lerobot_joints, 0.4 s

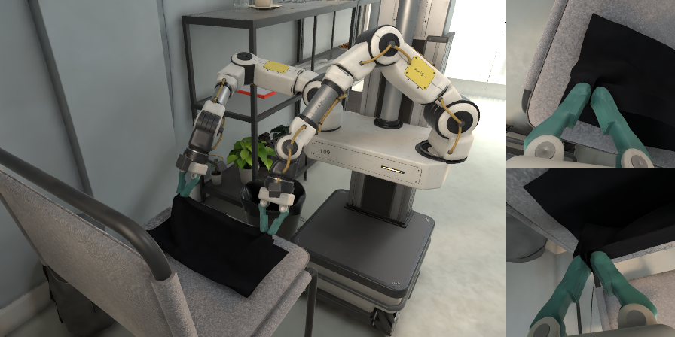R joints 86 77 78 112 75 -50 -136, 503 -368 549, 51 -9 -86, 17 99 0, 2. L joints -58 44 -24 96 -18 22 66, 504 -89 548, 52 6 -85, 13 -99 1, 2. Torso joints 293. Camera 1052 267 1075, -71 -51 -49, -58 81 -2
{"right_j1.pos": 85.8, "right_j2.pos": 77.5, "right_j3.pos": 78.2, "right_j4.pos": 112.0, "right_j5.pos": 75.2, "right_j6.pos": -50.1, "right_j7.pos": -135.7, "right_grip.pos": 2, "left_j1.pos": -58.0, "left_j2.pos": 44.5, "left_j3.pos": -24.3, "left_j4.pos": 96.1, "left_j5.pos": -18.3, "left_j6.pos": 21.9, "left_j7.pos": 66.4, "left_grip.pos": 2, "t1.pos": 293.4}

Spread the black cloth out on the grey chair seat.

{"right_j1.pos": 84.5, "right_j2.pos": 79.1, "right_j3.pos": 75.0, "right_j4.pos": 110.0, "right_j5.pos": 80.6, "right_j6.pos": -54.6, "right_j7.pos": -140.0, "right_grip.pos": 0, "left_j1.pos": -51.3, "left_j2.pos": 46.8, "left_j3.pos": -16.0, "left_j4.pos": 94.1, "left_j5.pos": -12.9, "left_j6.pos": 26.4, "left_j7.pos": 62.4, "left_grip.pos": 1, "t1.pos": 293.5}
